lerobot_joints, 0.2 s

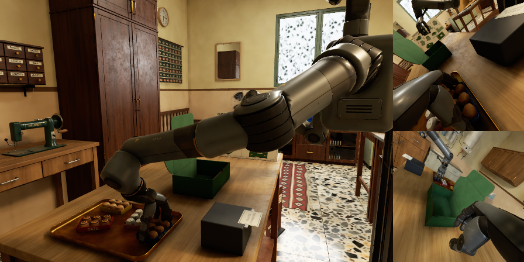R joints 7 28 11 115 67 -90 -42, 515 -275 170, 9 14 -99, 52 84 17, 28, tips 17 24 124, 26 69 125, 6 69 124, -15 69 121. L joints 35 59 -43 69 108 -74 -93, 538 358 21, 0 1 -100, 5 100 1, 93, tips 17 9 123, 28 -100 125, 6 -100 125, -17 -97 121. Torso joints 694. Camera 149 899 400, 42 -89 -15, -91 -42 -1
{"right_j1.pos": 6.5, "right_j2.pos": 27.7, "right_j3.pos": 10.9, "right_j4.pos": 114.9, "right_j5.pos": 66.8, "right_j6.pos": -90.4, "right_j7.pos": -41.9, "right_grip.pos": 29, "right_thumb_x.pos": 17.1, "right_thumb_y.pos": 24.4, "right_thumb_z.pos": 123.8, "right_index_x.pos": 25.5, "right_index_y.pos": 69.0, "right_index_z.pos": 124.7, "right_middle_x.pos": 5.6, "right_middle_y.pos": 69.2, "right_middle_z.pos": 124.5, "right_ring_x.pos": -14.6, "right_ring_y.pos": 69.4, "right_ring_z.pos": 120.7, "left_j1.pos": 34.9, "left_j2.pos": 58.9, "left_j3.pos": -43.3, "left_j4.pos": 69.1, "left_j5.pos": 108.5, "left_j6.pos": -73.9, "left_j7.pos": -92.5, "left_grip.pos": 97, "left_thumb_x.pos": 16.7, "left_thumb_y.pos": 9.1, "left_thumb_z.pos": 123.0, "left_index_x.pos": 28.5, "left_index_y.pos": -100.0, "left_index_z.pos": 124.6, "left_middle_x.pos": 5.6, "left_middle_y.pos": -100.2, "left_middle_z.pos": 124.7, "left_ring_x.pos": -17.1, "left_ring_y.pos": -97.5, "left_ring_z.pos": 120.5, "t1.pos": 693.9}

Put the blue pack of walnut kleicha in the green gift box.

{"right_j1.pos": 6.4, "right_j2.pos": 27.7, "right_j3.pos": 11.0, "right_j4.pos": 115.0, "right_j5.pos": 66.9, "right_j6.pos": -90.4, "right_j7.pos": -42.0, "right_grip.pos": 30, "right_thumb_x.pos": 17.1, "right_thumb_y.pos": 24.3, "right_thumb_z.pos": 123.8, "right_index_x.pos": 25.9, "right_index_y.pos": 69.8, "right_index_z.pos": 124.5, "right_middle_x.pos": 5.6, "right_middle_y.pos": 69.7, "right_middle_z.pos": 124.5, "right_ring_x.pos": -14.9, "right_ring_y.pos": 69.5, "right_ring_z.pos": 121.0, "left_j1.pos": 34.5, "left_j2.pos": 62.6, "left_j3.pos": -41.8, "left_j4.pos": 74.9, "left_j5.pos": 109.4, "left_j6.pos": -74.7, "left_j7.pos": -88.8, "left_grip.pos": 81, "left_thumb_x.pos": 16.6, "left_thumb_y.pos": -2.4, "left_thumb_z.pos": 125.6, "left_index_x.pos": 27.8, "left_index_y.pos": -92.1, "left_index_z.pos": 126.3, "left_middle_x.pos": 5.6, "left_middle_y.pos": -98.6, "left_middle_z.pos": 125.1, "left_ring_x.pos": -16.5, "left_ring_y.pos": -95.0, "left_ring_z.pos": 120.8, "t1.pos": 693.9}
